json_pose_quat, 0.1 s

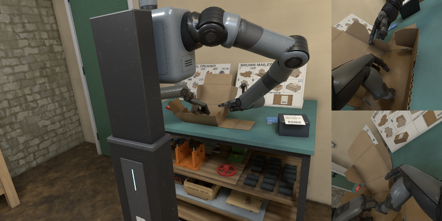R 522 -107 89, -4 97 -26, 95 -4 -32, 49, tips 17 1 123, 28 91 125, 6 43 75, -13 40 66. L 473 17 19, 0 -1 -100, -68 73 -1, 33, tips 16 -13 123, 27 -81 125, 6 -44 74, -13 -41 65. Base. Camera -665 -506 482, 79 53 -30, 53 -84 -10
{"right": {"position": [0.522, -0.107, 0.089], "rotation": [0.505, -0.636, -0.474, -0.342], "gripper": 0.049, "thumb": [0.017, 0.001, 0.123], "index": [0.028, 0.091, 0.125], "middle": [0.006, 0.043, 0.075], "ring": [-0.013, 0.040, 0.066]}, "left": {"position": [0.473, 0.017, 0.019], "rotation": [0.002, 0.367, -0.930, 0.004], "gripper": 0.033, "thumb": [0.016, -0.013, 0.123], "index": [0.027, -0.081, 0.125], "middle": [0.006, -0.044, 0.074], "ring": [-0.013, -0.041, 0.065]}, "base": [0.000, 0.000, 0.000]}

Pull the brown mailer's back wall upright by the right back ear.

{"right": {"position": [0.512, -0.107, 0.086], "rotation": [0.507, -0.640, -0.470, -0.334], "index": [0.027, 0.091, 0.125], "middle": [0.006, 0.043, 0.074]}, "left": {"position": [0.470, 0.021, 0.002], "rotation": [0.005, 0.368, -0.930, -0.005], "gripper": 0.034, "thumb": [0.017, -0.013, 0.123]}}
